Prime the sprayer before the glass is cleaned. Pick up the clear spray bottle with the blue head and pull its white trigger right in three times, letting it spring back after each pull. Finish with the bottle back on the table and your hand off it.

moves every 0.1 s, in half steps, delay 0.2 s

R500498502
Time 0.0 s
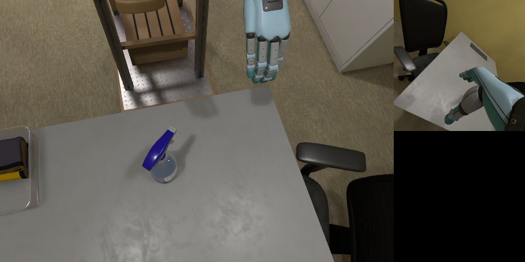C571 R537599329500600500523500403096t515488623i521606624m504606625r487607622l472604602e470520427

hold
Ri501500500r500489501l500498501
Ri502500500m501500500r500458494l502476507
Ri502500500m502500500r502437467l506446496
Rm502500500r503450448l507440468
Rl505463455
Rl501490465
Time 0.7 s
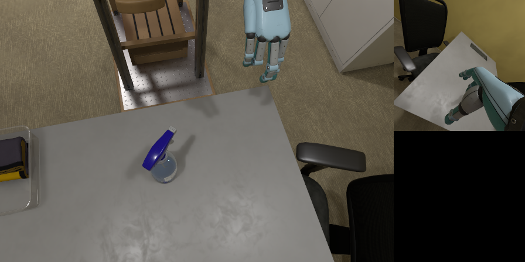C571 R537599329500600500523500403096t515488623i523605624m505606625r489549601l476561605e470520427

Rl500500486
Ri500498501r500501495l500501494
R484502503498502496500t500504501i500493501m500496500
R462508508499506488500t500507501m500493500
R429516510497510476500t500508501i501495500m500495500e356502464
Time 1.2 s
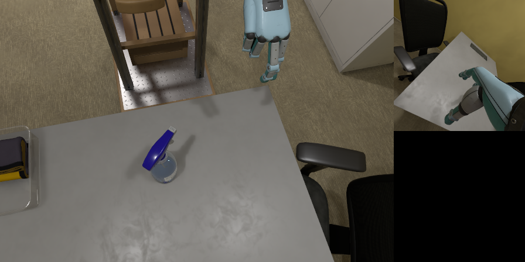C571 R537599329500600500523500403096t515488623i523604625m506606625r490540568l478539561e470520427

R403522513496514466500t500506500i501497500m500495500e327510473
R391524510494516462500t500502500i500499500m500499500e336518497
R395522508494516462500t500507501i500496500m500496500r500500499l500500499e365520517
R402522505496516464500t500501500i500499500r500501500l501500500e410516541
R404524499496516464500r500501500e449508557
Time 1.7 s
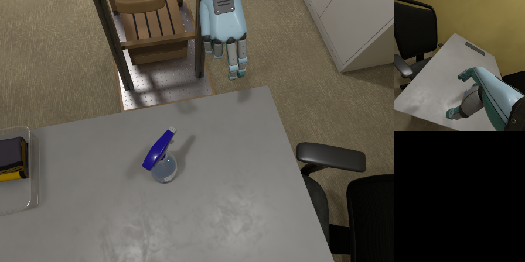C571 R520603331520598497514494401086t515497624i524597625m506599625r490540566l479539560e443521422

R400526495496516464500t500497500r500500501e478502565
R414524491498514468500e493500552
R432520490497512474500e498500532
R448514491497510480500r500500499e499500516
R453512489497510482500e497500510
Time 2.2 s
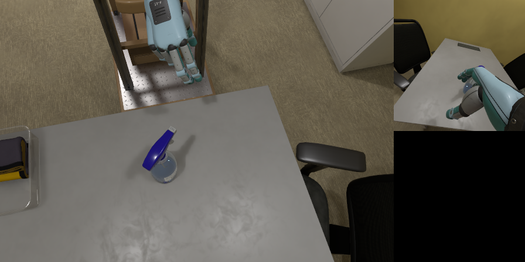C571 R502608329543590491501489401084t515497625i524595625m506596625r490540567l479539560e431522433

R453512487497508482500e498500506
R441518483497510476500e512498501
R425524476496514468500e545490490
R416528469496518460500e592480471
R416530465496520458500e644478438
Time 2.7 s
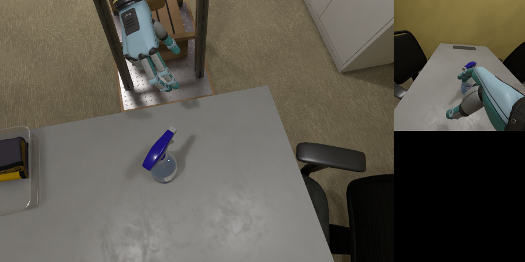C571 R491611326556582485492488401084t515497625i524596625m506596625r490540566l479539560e431523435

R426526464496518460500e683488406
R438522467496516464500e691506380
R446520467494514466500e672526361
R450520463494516462500e639544345
R452524457494518460500
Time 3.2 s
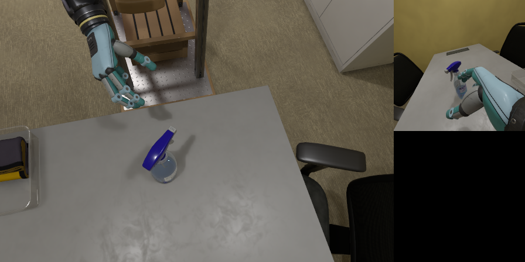C571 R476617318574562475476490403084t515497625i524596625m506596625r490540566l479539560e459520422

R458524454494518456500
R464524454494518456500
R476522455494520456500
R486518455494520456500
R500516458494520456500
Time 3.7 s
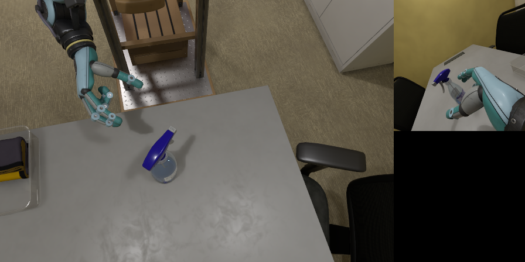C571 R467621308585537463462496408084t515497625i524596625m506596625r490540566l479539560e480530391

R508514460494518458500e516544435
R518510467496516462500
R521508473496514468500
R523504481497512474500
R519502489497508482500
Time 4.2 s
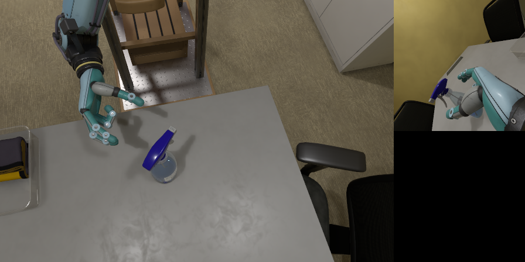C571 R468623299587510451450506413083t515497625i524596625m506596625r490540566l479539560e482540374

R512498495499506490500
hold
R502498500500502498500
hold
hold
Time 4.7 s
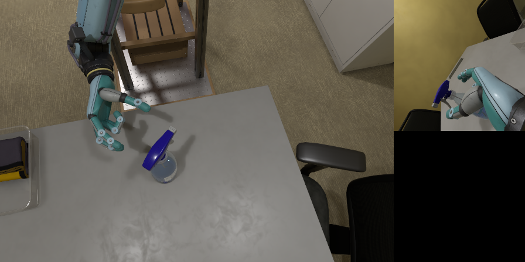C571 R471623296584500446447510416083t515497625i524596625m506596625r490540566l479539560e484542372

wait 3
R500496504
hold
hold
R502496502
hold
hold
R511504491500498500500t500499500m500499500
R523512479t500503500i500498500m500497500
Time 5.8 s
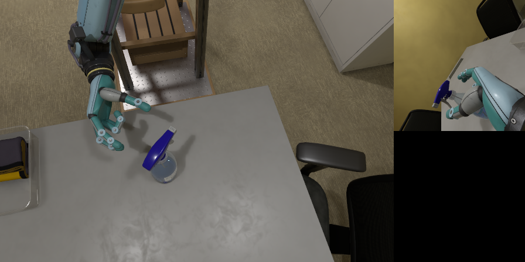C571 R471623296584500446446511416083t515497625i524596625m506596625r490540566l479539560e484542372

R536516468500496500500t500503500m500498500
R546516464t500507501i500496501m500497500r500500498l500500498e531522486
R552510463t500500499i500499500m500499500r499500500l499500500e534516494
R554504465t499500500e534512502
R548500471t500504500i500498500m500497500r500500499l500500499
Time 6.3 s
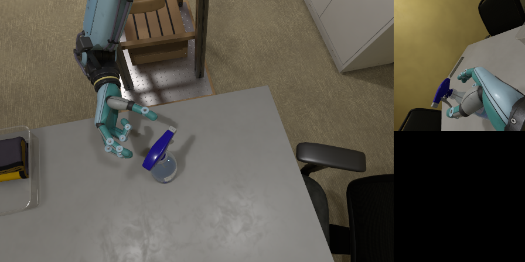C571 R476625292585500448448511415078t515501625i524593626m506593625r490540565l479539559e487544370

R541498476t500499500i500501500m500501500r500500501l501500500
R529498484
R521498489r500500501
hold
R506496498
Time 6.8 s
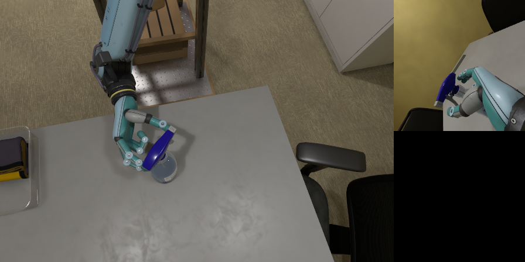C571 R485626285585500448448511415077t515501625i524593626m506593625r490540566l479539559e492546371

hold
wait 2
Rt500501500m500498500
R500498504t500504500i500496500m500495500
R500498504500502500500
Rt500504500i500496500m500495500
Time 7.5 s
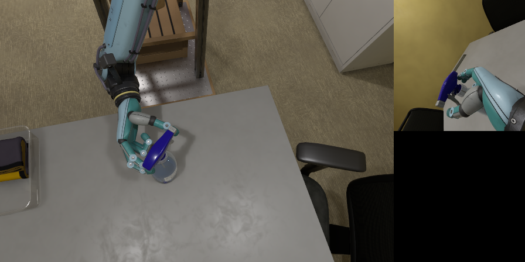C571 R487626284585500448448511415078t515500625i524593626m506593625r490540566l479539559e493546371

R500496502t500504500i500496500m500495500
Ri500496500m500495500
Rt500504500i500496500m500495500
Ri500496500m500495500
Rt500504500i500496500m500495500
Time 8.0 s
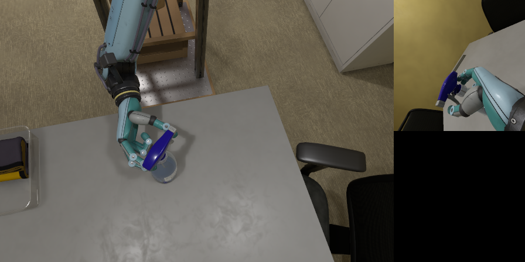C571 R487626285585500447447511416065t515506625i524587626m506585625r490540566l479539559e493546371

Rt500504500i500496500m500495500
Rt500499500i500495500m501500500
Ri500495500
Ri500495500
Ri500494500
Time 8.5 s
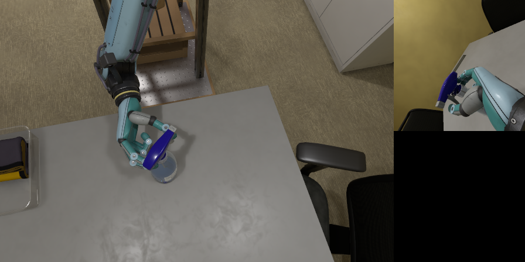C571 R487626285585500447447511416056t515509625i524580626m506581626r490540566l479539559e493546371

Ri500494500
Ri500494500
Rt500502500i500498500m499499500
Rt500507500i499498499m499497499r500500499l500500499
Rt500512500i499496499m500495499r500500497l500500497
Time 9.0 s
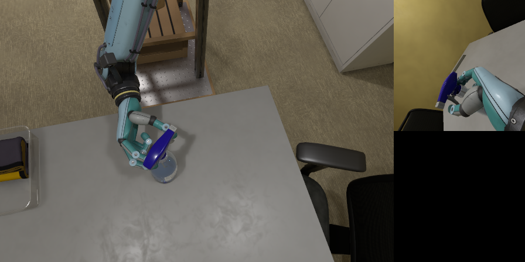C571 R487626285585500447447511416054t515508625i524572626m507581625r490540566l479539559e493546371

Rt501512499i499494498m500495499
Rt501512499i499492499m500493499r500500497l501501497
R500496504r500500497
Rt500511499l501501498
R500494502r500500497l500500498
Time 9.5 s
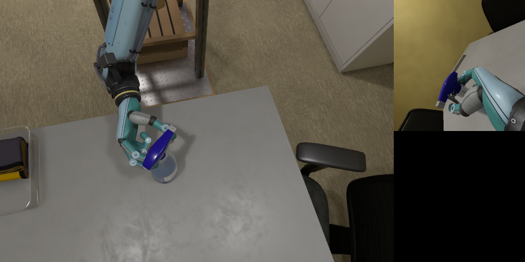C571 R487626285585500447447511416050t515511625i524572625m506580625r490540563l479539556e493546371

R500494502
Rr500501497l500500498
hold
hold
R500488502t502512499i500495499r500501498l500501499
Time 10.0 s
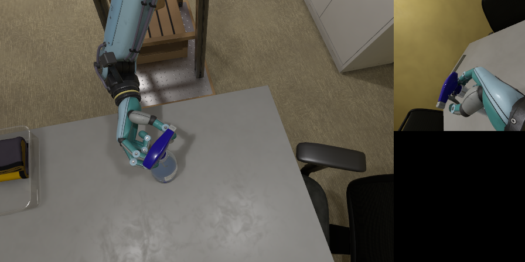C571 R487626285585500447447511416049t514511624i523570626m506579625r490540559l479540553e493545372

R500478502
R500460502
R500448502r499502499l500501499
R500436502e481460549
R500436502e481462551
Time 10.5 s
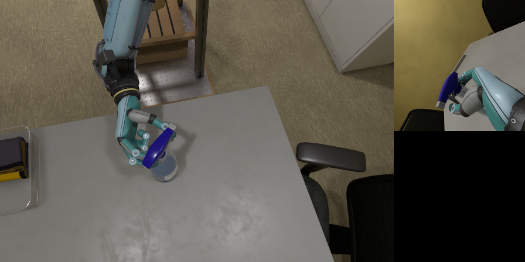C571 R487623285585500447447511416049t515511624i524570626m506579625r490541556l478541552e492543374

R498446502
R500460504
hold
R500488502
hold
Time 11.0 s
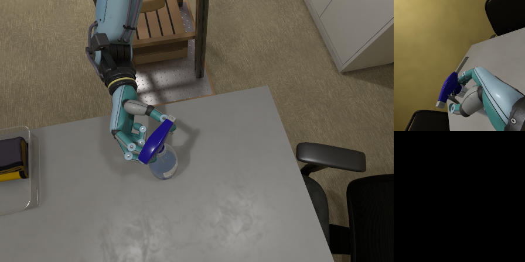C571 R487612285585500447447511416049t515511624i524570626m506579625r490543556l478542551e488536383

hold
Rt502520498i499490498m500489498r500500501l501499501
Rt503533493i498485495m500484495
Rt504536492i498483495m500483495
Rt504537490i498481494m500481494
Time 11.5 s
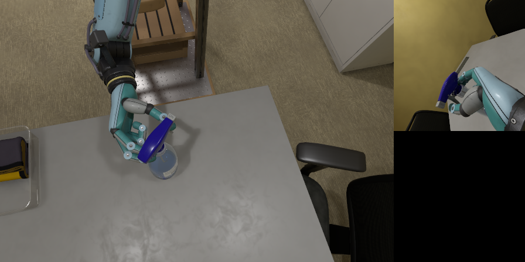C571 R487611285585500447447511416048t515511624i524570626m506579625r490543556l478542551e487535384

Ri498481494m500481495r500500499l500501499
hold
Ri497482495m499482495
hold
hold
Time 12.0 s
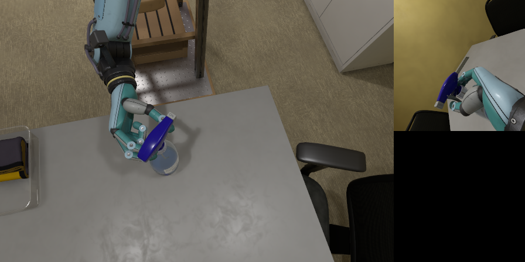C571 R487611285585500447447511416040t515516624i524567625m507575625r490543556l478542551e487535384

hold
hold
hold
Rt503532491i499484495m500484495r500501500
Rt502523495i500488497m500488497
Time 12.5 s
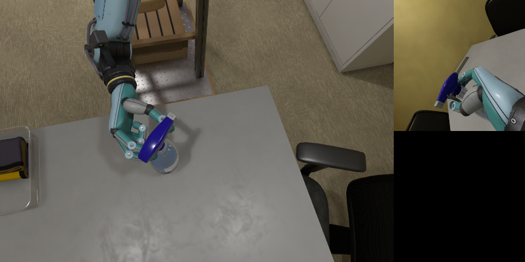C571 R487611285585500447447511416040t515516624i523567625m506574625r490543556l478542551e487535384

Rt502516497i500491498m500492498
Rt502512499i499494499m500494499
Rt502511499i499495499m500495499
Rt502510499i499496499m500495499
Rt501510499i500496499m500495499r500499501l500499501
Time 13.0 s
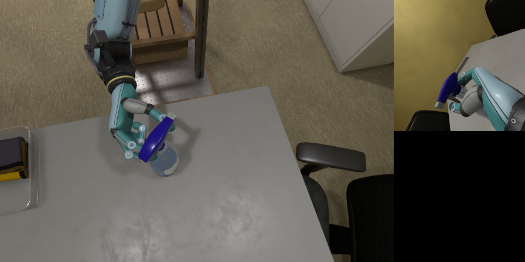C571 R487611285585500447447511416044t515512624i524568626m506576625r490543556l478542551e487535384

Rt501509499i500496499m500495499l501499502
Ri500496499m500496499r500499502
Rt501509500i500497499r500499503l501499502
Rt501508500r500499503l500499502
Rr500499503l500499502
